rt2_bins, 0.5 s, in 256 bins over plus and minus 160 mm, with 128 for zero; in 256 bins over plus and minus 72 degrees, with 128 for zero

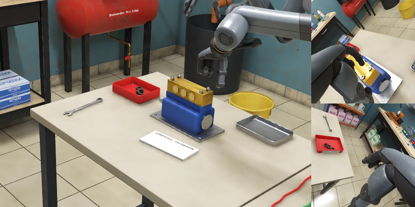R 480 -175 263, 0 0 -100, 100 0 0, 96, tips 17 -13 122, 29 106 123, 6 107 125, -18 107 121. L 469 294 185, -1 0 -100, -38 92 0, 33, tips 17 -12 113, 27 -81 114, 6 -44 75, -13 -40 66. Base. Camera 634 1745 787, 0 -90 -43, -100 -3 5

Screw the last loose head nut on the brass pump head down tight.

0 128 128 128 128 128 128 0 128 128 128 128 128 128 128 128 128 128 128 128 116 167 150 128 128 167 151 128 128 128 128 126 129 128 128 128 128 128 128 128 128 128
